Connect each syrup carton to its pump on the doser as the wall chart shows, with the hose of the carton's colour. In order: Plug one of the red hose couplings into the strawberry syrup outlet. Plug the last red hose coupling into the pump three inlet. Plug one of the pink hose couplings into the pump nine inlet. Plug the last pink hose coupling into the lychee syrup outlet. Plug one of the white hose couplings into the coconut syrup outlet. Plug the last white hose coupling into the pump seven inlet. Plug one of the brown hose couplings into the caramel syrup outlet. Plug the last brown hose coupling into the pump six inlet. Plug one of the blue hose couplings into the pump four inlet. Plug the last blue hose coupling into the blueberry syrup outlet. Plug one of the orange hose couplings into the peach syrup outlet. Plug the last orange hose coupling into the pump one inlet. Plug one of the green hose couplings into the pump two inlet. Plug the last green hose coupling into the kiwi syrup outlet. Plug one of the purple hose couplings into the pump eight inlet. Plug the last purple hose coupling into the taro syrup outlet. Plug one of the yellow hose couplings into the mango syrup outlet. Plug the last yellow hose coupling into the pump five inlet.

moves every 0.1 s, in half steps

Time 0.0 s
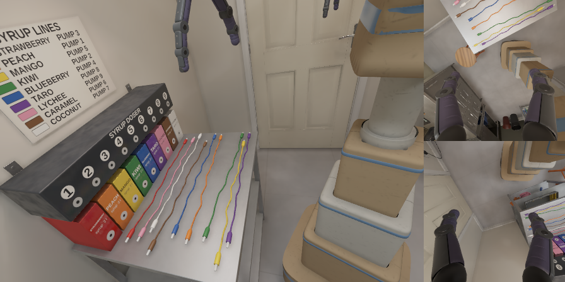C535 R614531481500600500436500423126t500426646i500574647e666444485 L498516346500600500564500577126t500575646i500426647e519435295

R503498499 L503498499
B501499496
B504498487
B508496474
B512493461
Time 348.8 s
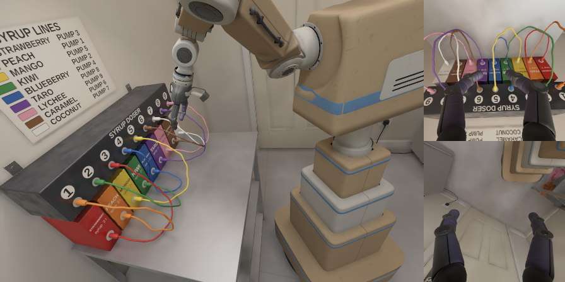C535 R675579489500600500403500475126t500426646i500574647e715485457 L454575397459591510475499403041t500529646i500471647e504493343

hold
hold
hold
hold
hold
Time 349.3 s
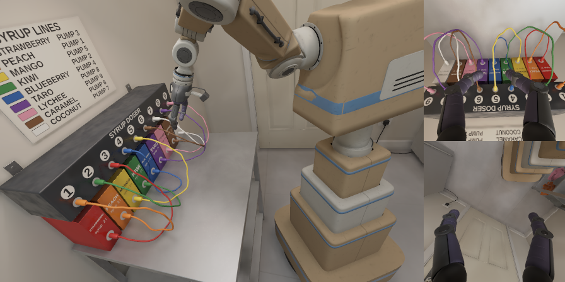C535 R675579489500600500403500475126t500426646i500574647e715485457 L454575397459591510475499403041t500529646i500471647e504493343

done
